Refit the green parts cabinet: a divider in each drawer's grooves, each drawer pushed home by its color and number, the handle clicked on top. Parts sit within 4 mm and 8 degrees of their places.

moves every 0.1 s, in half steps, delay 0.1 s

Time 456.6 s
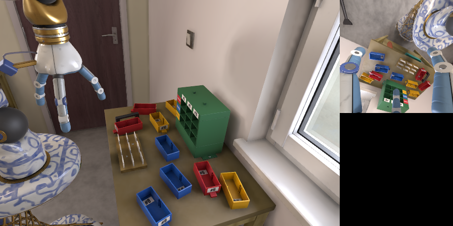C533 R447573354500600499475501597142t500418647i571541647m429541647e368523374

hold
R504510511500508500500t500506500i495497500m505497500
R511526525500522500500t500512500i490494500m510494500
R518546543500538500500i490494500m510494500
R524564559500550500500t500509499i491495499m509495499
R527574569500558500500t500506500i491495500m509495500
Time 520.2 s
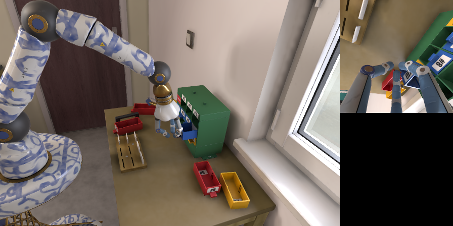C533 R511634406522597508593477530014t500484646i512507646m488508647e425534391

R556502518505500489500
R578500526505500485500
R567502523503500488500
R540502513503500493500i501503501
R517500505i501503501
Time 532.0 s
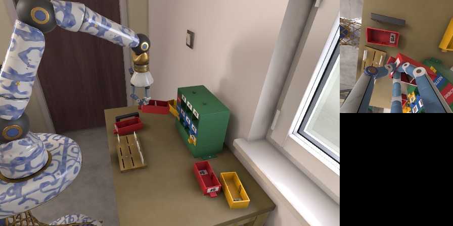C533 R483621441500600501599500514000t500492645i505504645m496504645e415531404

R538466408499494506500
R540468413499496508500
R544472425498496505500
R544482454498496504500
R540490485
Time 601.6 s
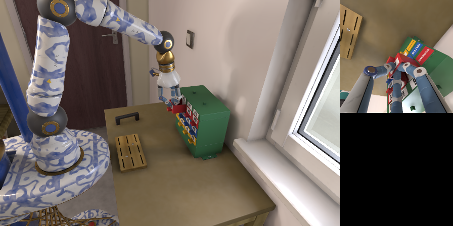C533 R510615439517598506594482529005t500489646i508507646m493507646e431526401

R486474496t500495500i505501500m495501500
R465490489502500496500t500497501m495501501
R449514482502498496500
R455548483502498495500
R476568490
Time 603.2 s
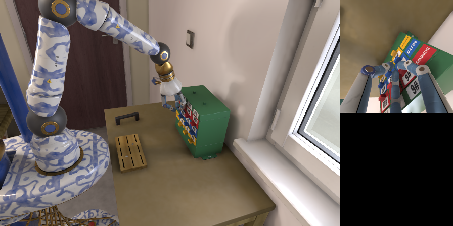C533 R516623440531594511590467529012t500485647i513504646m487505646e432526402

R481496494500502500500t500492499i509512501m491511501
R458494492502506501500t500488500i514516501m486514501
R430500506505524509500i513512500m488509500
R413512523509544515500i506502499m495501499
R409524539509558519500i500496499m500497499
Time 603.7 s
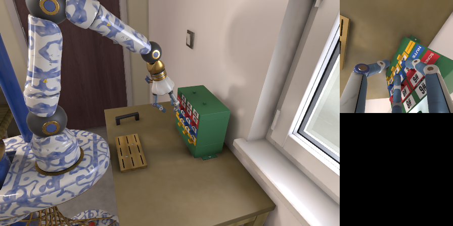C533 R501624443527596510596472506043t500473647i526518647m475517647e424524399

R408528545510564522500i498495500
R410530550510568522500m501498500
R410532550508570521500
R410532550506570520500
R411532548505570519500
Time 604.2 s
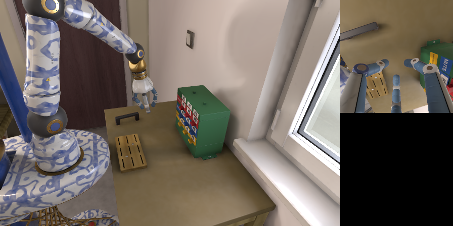C533 R477633456514599504584491447039t500473647i524514647m476514646e422524403

R410530550503570519500
R413532549501570518500e496508540
R428538540500558515500e499510543
R448546530500544511500
R473544517501526507500
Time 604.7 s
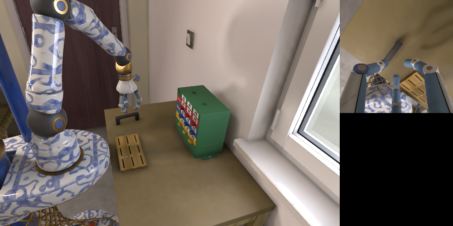C533 R458643467502600500547499412039t500473647i524514647m476514646e422527413

R490536507
R499520502
R500510500
hold
hold
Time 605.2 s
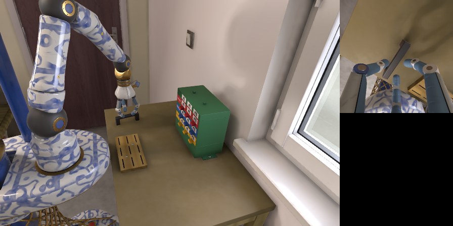C533 R457648467501600501546500411039t500473647i524514647m476514646e424528417

hold
R500508500t500506500i495497500m504498500
R500518500
R500524500498502499500t500506500m504498500
R500522500t500505500i495497500m504497500
R500514500501500498500t500503500m504497500
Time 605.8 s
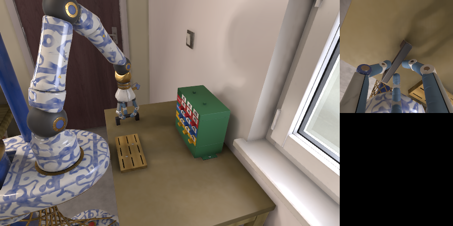C533 R457652467502600500545499411027t500479647i518511647m481511647e425530420

Rt500505498i494496497m505497498
R501502498t500512494i487491492m513492493
Rt500515492i483489489m516490490
Rt500513494i489491494m511492494
R500500500i491491495m508492495
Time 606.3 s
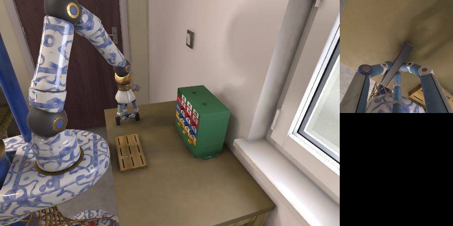C533 R457653467502600501546500411014t500481646i509509643m490509643e425530420

Ri494492496m506493497
R500496500t500512495i494492496m505493497
R500476500t500511495i495493496m504494497
R500454500t500511496i496493498m503494498
R506428496499494502500t500510496i498494498m502495498
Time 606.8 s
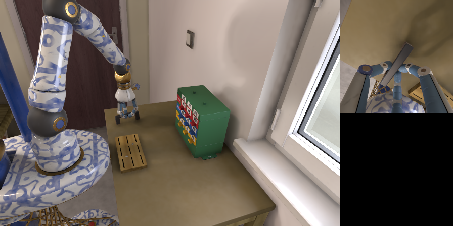C533 R457648467502600501546500411014t500480647i509509643m490509643e424528417

R517414490499486502500t500509496m501496499
R546416481499470502500t500508496i499495498m500496499
R570426470499456502500t500507497i501496499m498497500
R583434464499448502500i501496500
R586438463497444501500
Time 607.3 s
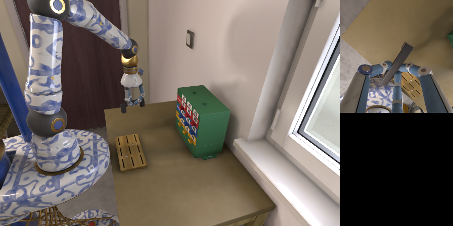C533 R473626460500600501574500432016t500480647i510510644m489510644e423525407

R588438464497442501500t500508497i499495499m501496499
R588440464499444502500i499494498
R589440462499444502500m500496499
R586438463500442500500t500507497i500495499
R588438464500442500500i500496500m499497500
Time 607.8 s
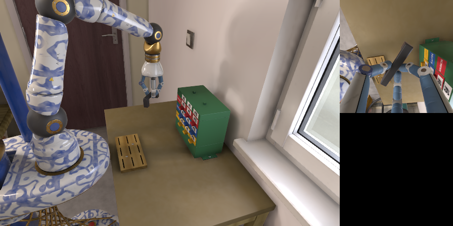C533 R493611451499600500596501473016t500480647i509509644m490510643e429526406

R588438464500442500500
R590442465501444503500i500496499
R590444465501448503500
R595450467501454503500t500506498i501496499m499497500
R600460472500464500500m498497500
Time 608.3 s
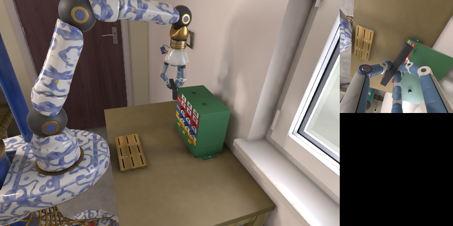C533 R517595441496600500598504521016t500480647i510510644m489510644e445532408

R605478479500478500500
R601494483499490502500
R574512491
R543524497i501497500m499498500
R518518499
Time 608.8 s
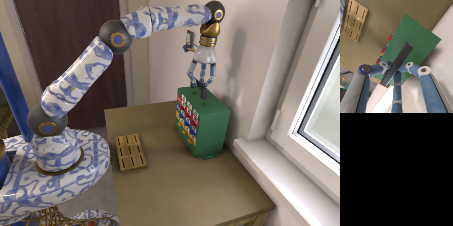C533 R538595437495600499595505531016t500480647i510510644m489510644e465548412

R507508499
hold
hold
R499500502t500505498i502497500m498498500
hold
R500500500499500502500m497498501
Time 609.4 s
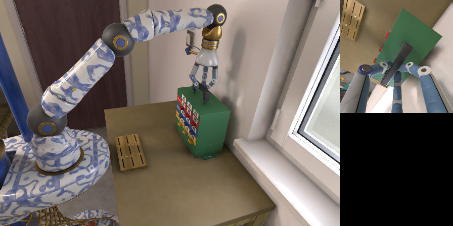C533 R539596437495600499595505530017t500480647i510510644m489510644e466548412

R502506501499498508500t500506498m498498501
R501512503499498513500i500496500m499497500
R501514503t500506497m500497499
R497512501
R498510499t500505498i502497500m498498500
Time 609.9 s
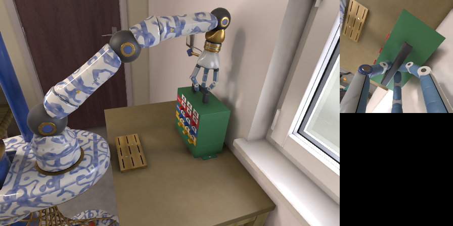C533 R539599437489599498594511531017t500480647i510510644m488510644e470553413

R500512500i502497500
R500508500t500507498i500496499m500497500
Rt500508497m501497499
hold
Rt500507497i501496499
Rt500505498i501497500m500498500
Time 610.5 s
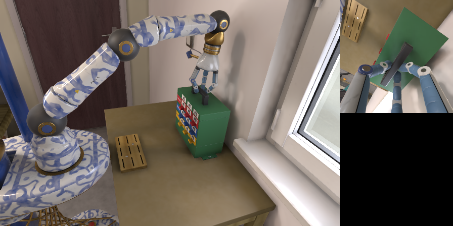C533 R539600437489599498594511531018t500479647i510510644m488510644e469552413

Rt500502499i500499500m500499500
R500502500t500499500i501500500m499500500
Rt500499500i501501500m499501500
Rt500498500i502501500m498501500
Rt500498500i503501500m497501500
R500498500t500494500i508503501m493503501
R500490500i510503502m492503502
R500482500i509502502m493502502
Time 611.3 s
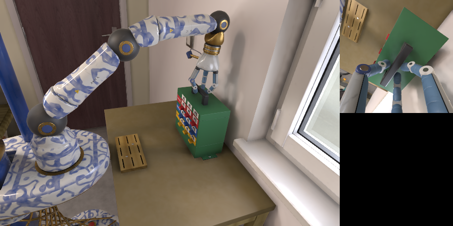C533 R539600437489599498594511531030t500474647i516513645m482513645e469552413

R496472498i507501502m495501502
R493466497502500496500t500500499m497500501
R481476494504502486500
R472492490504502480500
R475502491503500484500m499500500
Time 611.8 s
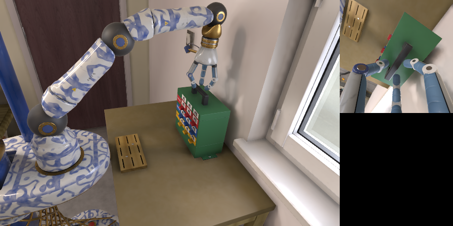C533 R536594436497600500595502531038t500473646i523514647m477513646e461543410

R491508496
R502516501500500500500
R500516500
R498516499
R500520500
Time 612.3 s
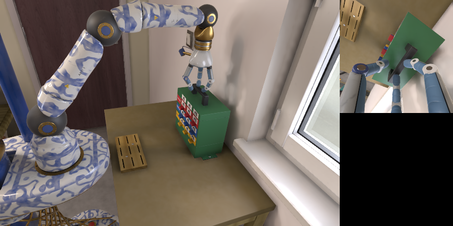C533 R535596436501600501595499531038t500473646i523514646m477514646e457540409

R500522500i501499500
Ri501499501m500500502
R500520500
hold
R500516500t500496501i505501502m495502503
R499502502t500490500i511505501m488506502
R494484499t500485500i518509501m481510502
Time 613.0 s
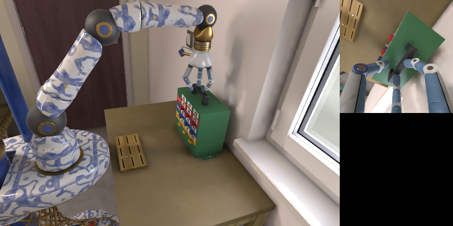C533 R535596436501600501595499531043t500469647i525515646m476514646e457540409

R471472492t500483500i524513500m474514501
R443468480i512507500m485508500
R420474474i504503499m496502499
R406480470i498499500
R400484469
